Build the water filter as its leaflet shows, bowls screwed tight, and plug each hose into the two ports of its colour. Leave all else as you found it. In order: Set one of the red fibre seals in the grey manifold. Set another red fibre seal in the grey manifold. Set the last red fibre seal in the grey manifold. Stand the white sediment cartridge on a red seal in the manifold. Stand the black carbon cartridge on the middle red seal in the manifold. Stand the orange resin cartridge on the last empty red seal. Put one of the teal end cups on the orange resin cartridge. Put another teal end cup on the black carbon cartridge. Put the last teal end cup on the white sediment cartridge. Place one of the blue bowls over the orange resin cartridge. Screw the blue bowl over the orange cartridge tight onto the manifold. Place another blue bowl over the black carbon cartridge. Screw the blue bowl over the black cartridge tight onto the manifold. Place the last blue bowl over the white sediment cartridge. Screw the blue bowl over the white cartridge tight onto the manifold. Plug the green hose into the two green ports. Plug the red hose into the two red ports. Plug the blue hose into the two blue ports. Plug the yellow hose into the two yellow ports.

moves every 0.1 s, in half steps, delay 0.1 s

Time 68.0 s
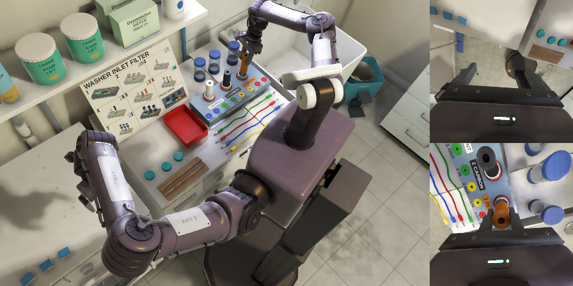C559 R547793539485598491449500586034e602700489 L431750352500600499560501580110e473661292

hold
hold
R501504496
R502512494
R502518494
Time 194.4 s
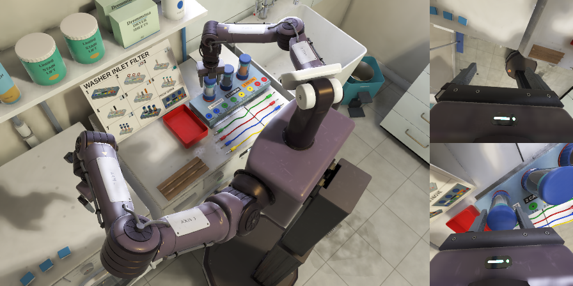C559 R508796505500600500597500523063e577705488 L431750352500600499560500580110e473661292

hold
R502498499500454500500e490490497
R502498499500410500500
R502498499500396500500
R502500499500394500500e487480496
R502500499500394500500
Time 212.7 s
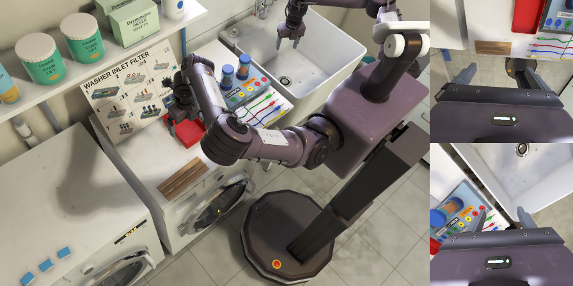C559 R594782552500600500599500516070e659693521 L488750418500600499575500566110e517662351

hold
L502498496
L499498490502502500500
L493500483504506500500
L490502479504508498500
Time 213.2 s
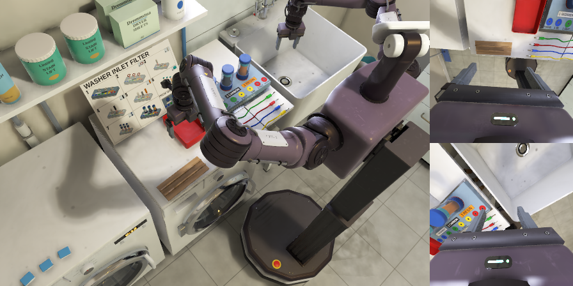C559 R594782552500600500599500516070e659693521 L487750417500600500576500565110e517662349

L486504473504508498500
L485506469506510499500
L487510465508514497500
L489514463508516497500
L491520463510520497500
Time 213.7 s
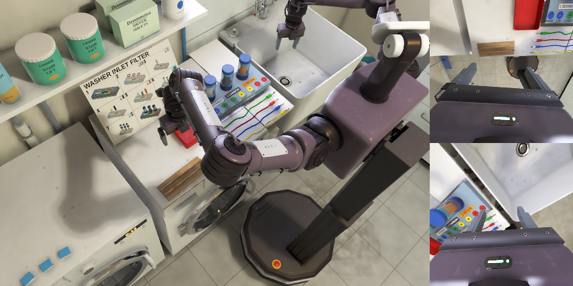C559 R594782552500600500599500516070e659693521 L483752409503600507583494556110e517667341

L495526463512524497500
L499532468512526497500
L506540472514530495500
L514546481516536495500
L523552494518542496500e498554476
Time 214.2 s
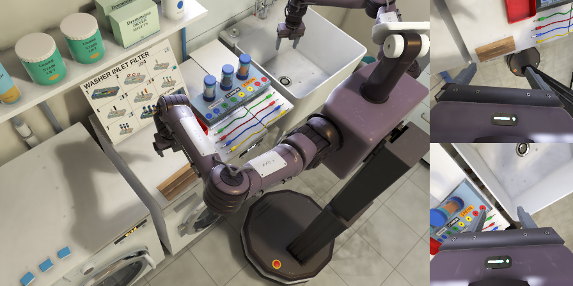C559 R594782552500600500599500516070e658693521 L482762401511598518594484531110e518679330

L532558505522546496500e493568485
L541562517524550496500e491578489
L549560532526556498500e486586499
L560560547528562500500
L569556562530568503500e482590525
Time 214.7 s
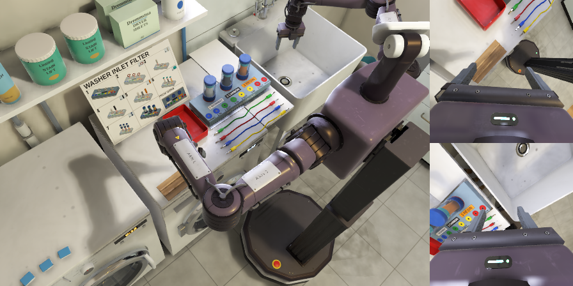C559 R594782552500600500599500516070e658693521 L492778406526591531596479480110e517697325

L576552573532572505500e479590538
L581542585536576507500e476582552
L589534588537580509500e474572564
L593526590539584513500e474558574
L593520586539586515500e473546586
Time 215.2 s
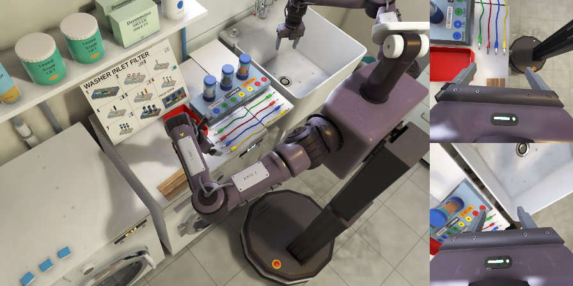C559 R594781552500600500599500516070e658693521 L513791428546583533556501417110e511719336

L592514580539588517500e474534592
L590508572536590521500e475520600
L585504561536592523500e479508603
L576504553534592523500e483496605
L565504542532590523500e487484603
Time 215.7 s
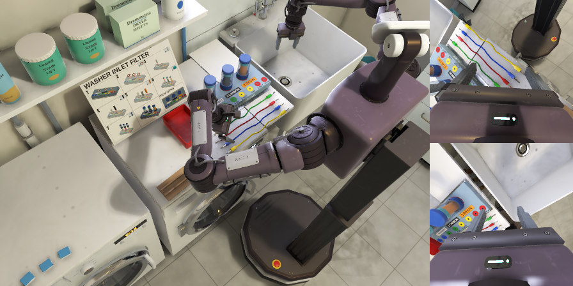C559 R594782552500600500599500516070e659693521 L538795449554583517471537411110e505726361

L551504532530590525500e492472600
L540504523526588526500e498464598
L527504516520586528500e504458595
L511504511516582527500e509450587
L497502508512578525500e513448579
